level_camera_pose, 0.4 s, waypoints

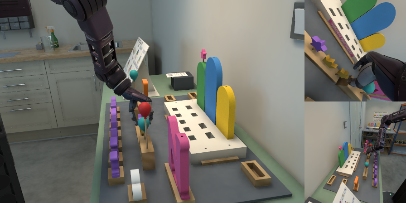R -50 359 765, 5 94 -34, 99 0 14, 16, tips 13 19 104, 13 60 105, 6 36 62, -9 34 56, -18 33 50. Base. Camera 463, -2 36 93, 100 6 0
R487590441505594466599500514016t500500500i500500500m500500500r500500500l500500500 B500500500

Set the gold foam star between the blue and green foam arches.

R487592442505594466599500514011t500504501i500495500m500500499r500500499
